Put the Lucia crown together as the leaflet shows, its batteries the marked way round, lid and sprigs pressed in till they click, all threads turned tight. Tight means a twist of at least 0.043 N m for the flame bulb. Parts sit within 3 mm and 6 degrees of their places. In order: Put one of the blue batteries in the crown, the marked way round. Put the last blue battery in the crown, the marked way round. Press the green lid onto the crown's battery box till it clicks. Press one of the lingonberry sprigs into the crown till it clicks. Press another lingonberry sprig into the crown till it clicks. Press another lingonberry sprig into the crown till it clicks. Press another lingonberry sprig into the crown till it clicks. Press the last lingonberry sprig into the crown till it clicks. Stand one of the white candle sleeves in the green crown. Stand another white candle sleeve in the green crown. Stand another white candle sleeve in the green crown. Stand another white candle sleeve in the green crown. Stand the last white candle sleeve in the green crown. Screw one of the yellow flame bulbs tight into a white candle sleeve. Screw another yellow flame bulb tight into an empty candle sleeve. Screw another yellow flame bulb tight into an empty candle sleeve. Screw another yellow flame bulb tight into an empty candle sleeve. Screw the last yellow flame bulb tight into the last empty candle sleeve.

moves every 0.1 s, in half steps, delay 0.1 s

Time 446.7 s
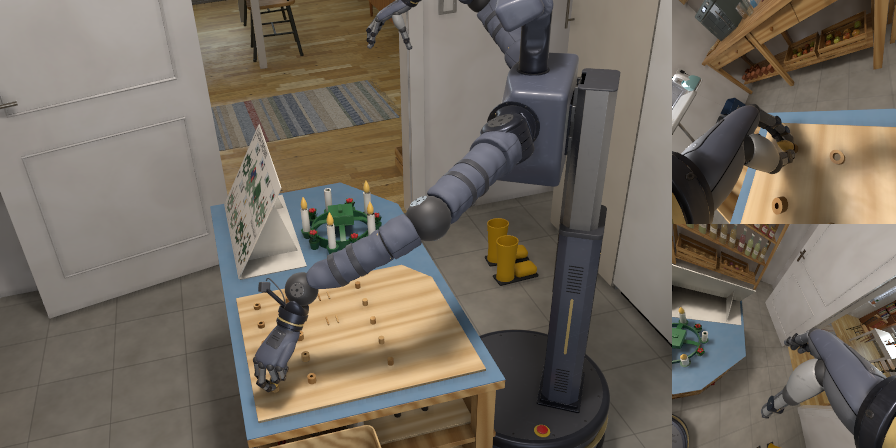C533 R530674750500600500407500536096t515488623i521606624m504606625r487607622l472604602e604657796 L448784530499600500564501577011t515466624i524442625m507440625r490460559l479460553e538703559

L502464502i499506498m499504498
L503448505500502498500m499505498r500499499l500499499
L513434522500504498500t502489497l500499499
L521426542500508500500r500499499
L535428568500512500500t502488496i499507498r499499499
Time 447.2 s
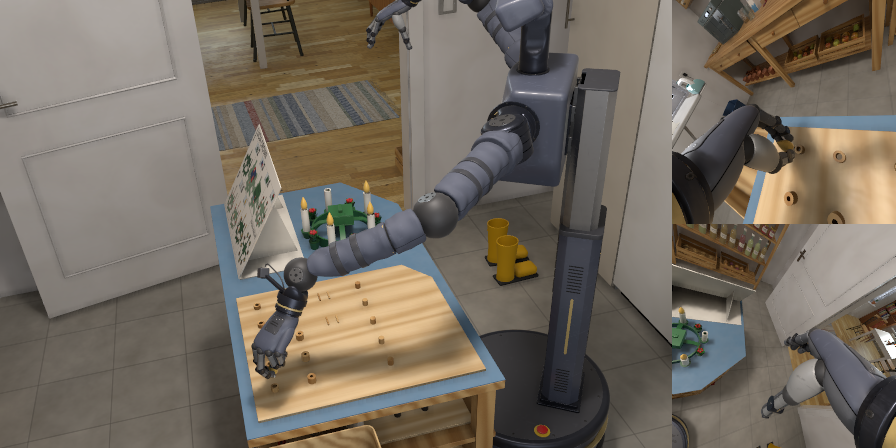C533 R530674750500600500407500536096t515488623i521606624m504606625r487607622l472604602e604657796 L449771533500600499566501575010t515466624i524442625m506440625r490459557l478459551e545697553

L545434593502514500500r499498499
L548444608502516500500i498507498
L546454617502518500500
L544466619502518498500
L543472622500520498500
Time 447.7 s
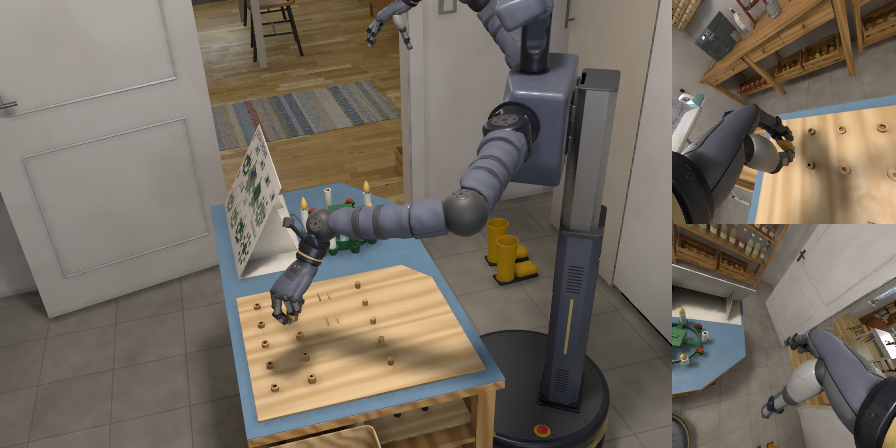C533 R530673750500600500407500536096t515488623i521606624m504606625r487607622l472604602e604657796 L460757557499600500575501566010t515466624i524441626m506440625r490457556l478458551e555694547

L539476625500522498500
L536478627502522498500
L534484630502522498500
Re500502500 L532486628502522498500e460500521
L528488629502524498500e451496529
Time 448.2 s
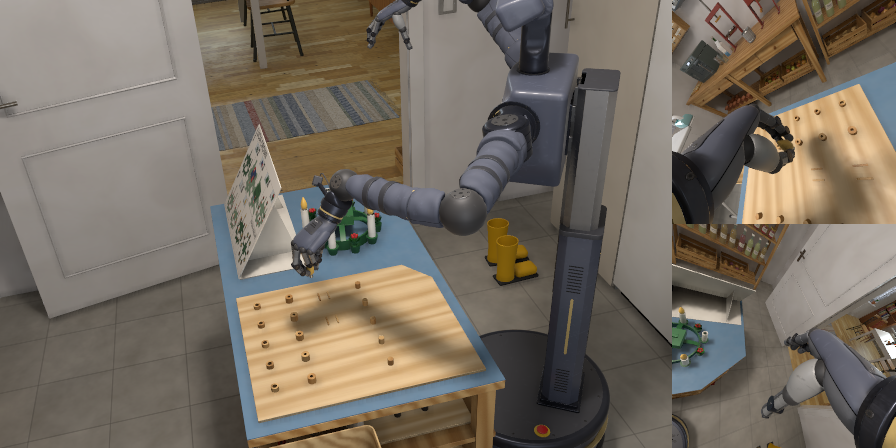C533 R530673750500600500407500536096t515488623i521606624m504606625r487607622l472604602e604657796 L471750590499600499586501551010t515466624i524441626m506440625r490457556l478458551e552694548

L524488630502524500500
L524494630500524500500
L522494630500524500500
L518494629500524498500e426498565
L514496630502524498500e425494578
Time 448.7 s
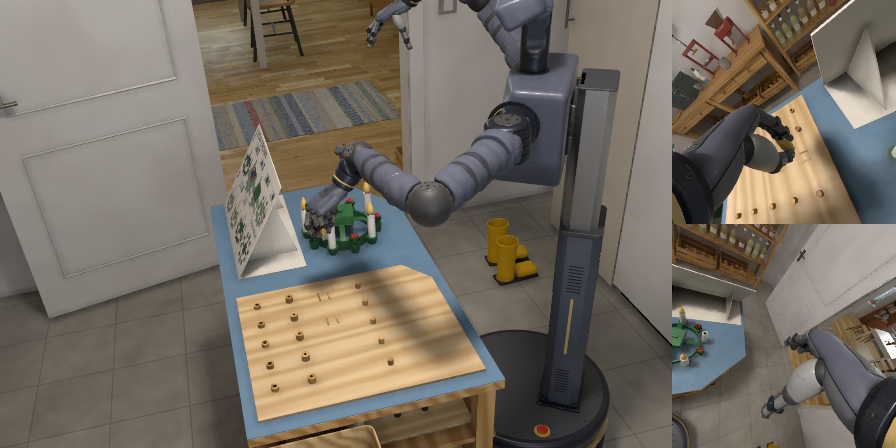C533 R530673750500600500407500536096t515488623i521606624m504606625r487607622l472604602e604657796 L478747625499600500595501530010t515466624i524441626m506440625r490457556l478458551e536694559

L510498631502522500500e428496585
L510500631500522500500
L508500631500522500500
L504502630502520500500
L499506629502518500500e455504606
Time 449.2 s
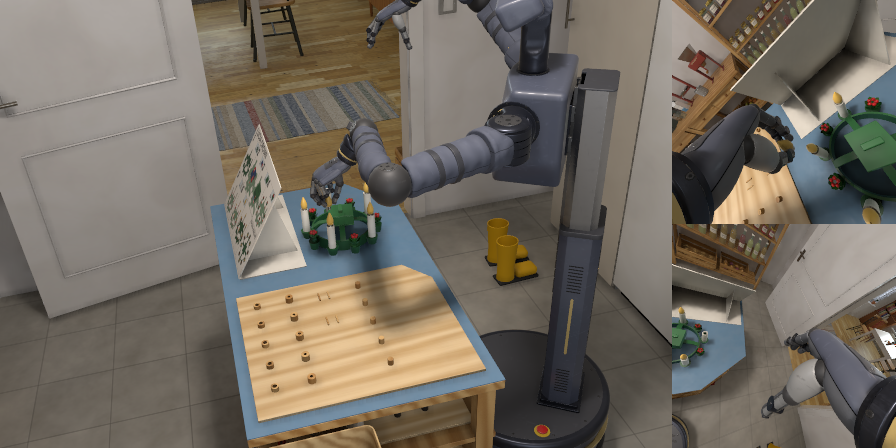C533 R530673750500600500407500536096t515488623i521606624m504606625r487607622l472604602e604657796 L481747661500600499600500509010t515466624i524441626m506440625r490457556l478458551e517694583

L497510629500518500500e463500612
L495512630500516502500e472502615
L493514626502516502500
L489518609502512502500t500489496i499508497
L488522586500508502500
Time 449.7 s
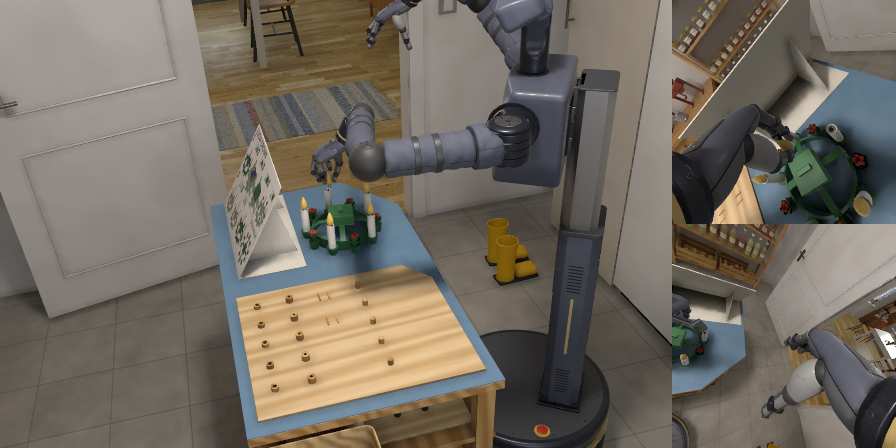C533 R530674750500600500407500536096t515488623i521606624m504606625r487607622l472604602e604657795 L480750696500600500600500493010t515466624i524441626m506440625r490457556l478458551e508695614

L490528557500506500500
L493530534502504500500
L495526513502502502500
L496520501
L500516498
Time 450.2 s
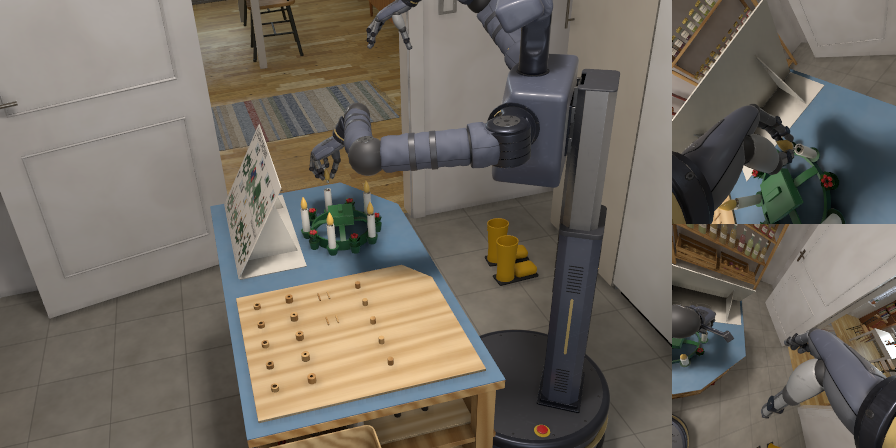C533 R530674750500600500407500536096t515488623i521606624m504606625r487607622l472604602e604657795 L478757711500600500599500488010t514466624i524442625m506440625r490457556l478458551e508700627

L500512498
Lt502488497
L500500500
hold
hold
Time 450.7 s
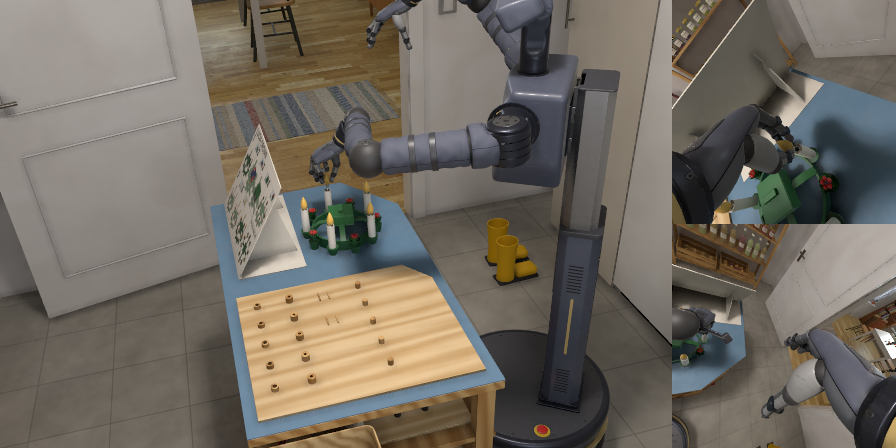C533 R530674750500600500407500536096t515488623i521606624m504606625r487607622l472604602e604657795 L477759711500600500599500488010t514466624i524442625m506440625r490457556l478458551e508702627

L498506500e500496502
L498510500
L498508500
L500506500
L500506500
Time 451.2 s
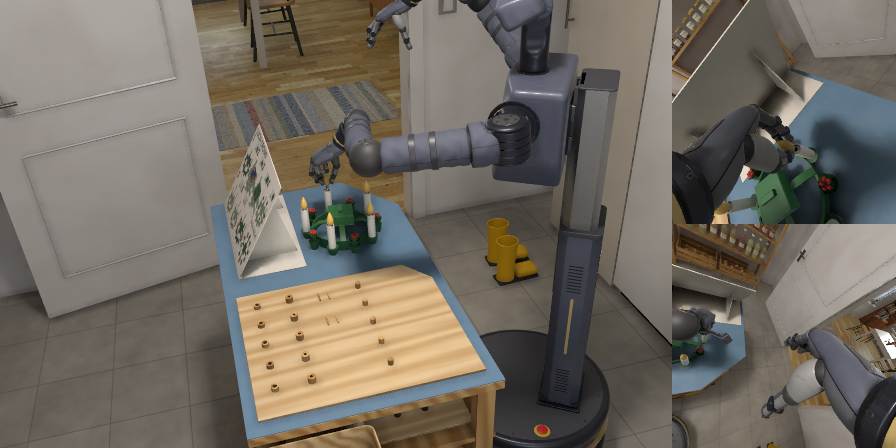C533 R530674750500600500407500536096t515488623i521606624m504606625r487607622l472604602e604657796 L477761711500600500599500488010t514466624i524442625m506440625r490457556l478458551e508702628

L500510500
L500510500
L500510500
hold
Lt503488496
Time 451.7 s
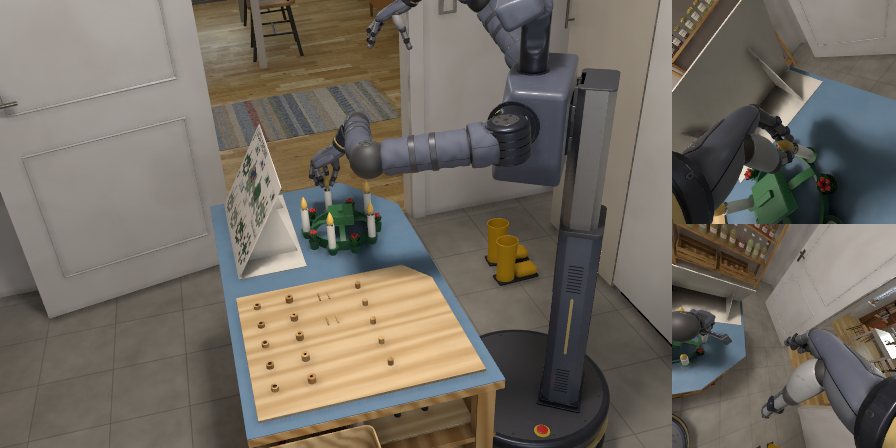C533 R530674750500600500407500536096t515488623i521606624m504606625r487607622l472604602e604657796 L477763711500600500599500488010t514466624i524442625m506440625r490457556l478458551e509703628

hold
hold
L500500500500524500500
L500500500500550500500
L500500498500572500500e498490445
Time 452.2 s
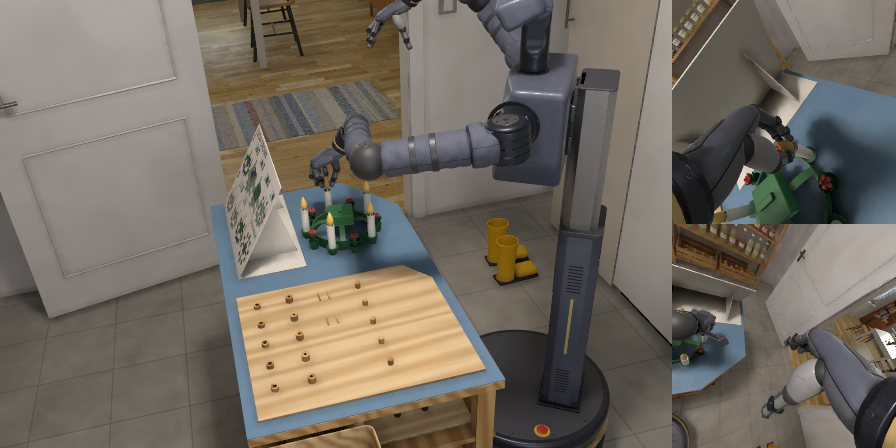C533 R530674750500600500407500536096t515488623i521606624m504606625r487607622l472604602e604657796 L477763711500600500595500470010t515466624i524442625m506441624r490457556l478458551e508703624

L502500498500586500500
L500500498502586500500e500482453
L500500498502578498500
L500500498500574498500
L500500498500570500500i498508497
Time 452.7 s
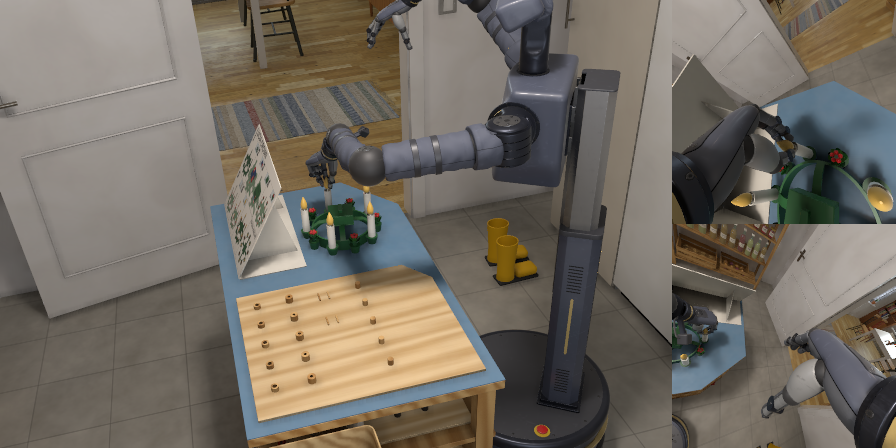C533 R530674750500600500407500536096t515488623i521606624m504606625r487607622l472604602e604657796 L477763711500600499549499413010t516466624i524442625m506441624r490457556l478458551e508700614

L498500498502568500500
L498500498500570500500
L498500498500572500500
L500500500500568500500
L500500500502554500500e500510539
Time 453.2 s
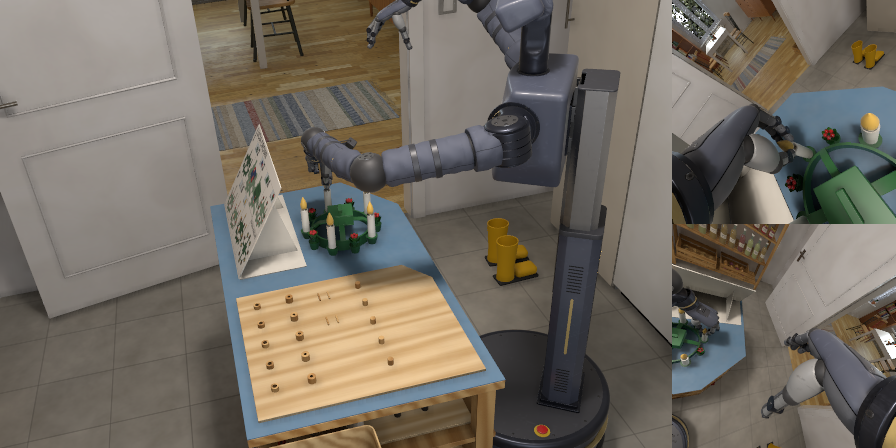C533 R530674750500600500407500536096t515488623i521606624m504606625r487607622l472604602e604657796 L477763711500600500487500401010t516466624i524442625m506441624r490457556l478458551e509707619

L502500502500536500500t500492497i499505498m501502499
L502500500500518500500t500498500i500501500m500501500
L500500500500506500500t500501500i500499500m500499500
Lt500502500i500497500m499498500
Lt500503500i500496500m500496500
